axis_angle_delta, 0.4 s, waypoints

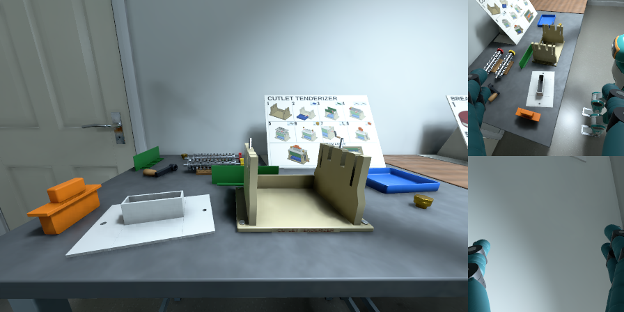R 517 -260 503, 75 48 45, -50 -2 86, 126, tips 0 -75 146, 12 74 147, -12 74 147. L 357 308 373, 25 -81 -53, -97 -22 -13, 126, tips 0 75 145, 12 -74 147, -12 -74 147. Base. Head -4 15. Camera 201 -6 186, 97 -6 -25, -6 -100 0

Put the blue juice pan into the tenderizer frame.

right position: 4.0 -1.1 -9.9; rotation: 0.61 0.79 0.08 53.1; thumb: 0.0 0.0 0.0; index: 0.0 0.0 0.0; middle: 0.0 0.0 0.0
left position: 0.0 0.0 0.0
